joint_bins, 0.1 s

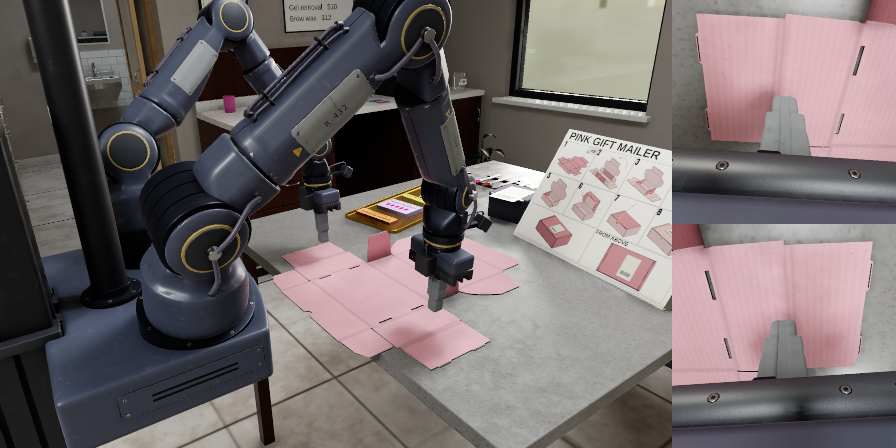R joints 1 47 -3 102 -24 32 17, 472 -190 63, 0 9 -100, 1 -100 -9, 0. L joints -2 47 -8 102 -18 31 12, 469 198 63, 0 -9 -100, 1 -100 9, 0. Torso joints 578. Base. Camera -94 -783 545, 48 79 -37, 84 -53 -4

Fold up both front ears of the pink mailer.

132 122 126 144 128 116 125 1 133 122 128 144 127 116 125 0 128 128 128 128
